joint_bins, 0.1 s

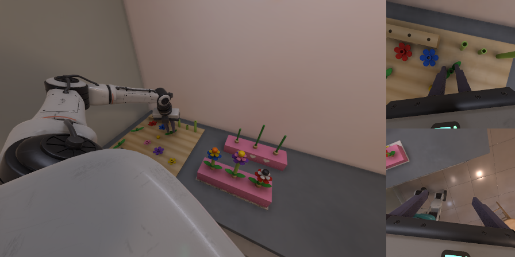R joints -29 130 54 112 128 -92 51, 366 -246 339, 0 0 -100, 0 -100 0, 128. L joints 49 88 -69 88 76 -60 52, 406 625 31, 19 20 -96, 73 -68 0, 24. Torso joints 391. Base. Head 51 40. Camera 124 66 550, 48 60 -64, 78 -63 0

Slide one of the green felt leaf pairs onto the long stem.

128 128 128 128 128 128 128 255 128 128 128 128 128 128 128 44 128 128 128 128 128 128
